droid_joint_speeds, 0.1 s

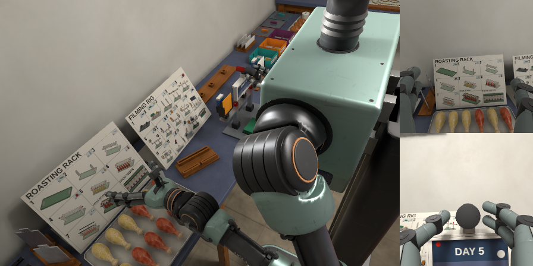R joints -31 38 82 -143 -58 -87, 418 -492 298, 94 -4 34, -4 -100 1, 46, tips 0 -32 145, 12 31 147, -12 31 147. L joints -36 10 139 0 -23 92, 452 237 384, 98 -7 -18, -10 -99 -11, 126, tips 0 75 145, 12 -74 147, -12 -74 147. Torso joints 930. Base. Camera -6 509 1000, 43 -57 -69, -85 -51 -11

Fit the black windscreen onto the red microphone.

[-0.29, 0.06, 0.13, 0.13, -0.18, -0.09, 0.63, 0.000, 0.000, 0.000, 0.000, 0.000, 0.000, 0.000, 0.000, 0.000, 0.00, 0.00, 0.00, 0.00, 0.00, 0.00, 0.00, 0.000, 0.000, 0.000, 0.000, 0.000, 0.000, 0.000, 0.000, 0.000, 0.000, 0.000, 0.000, 0.00]
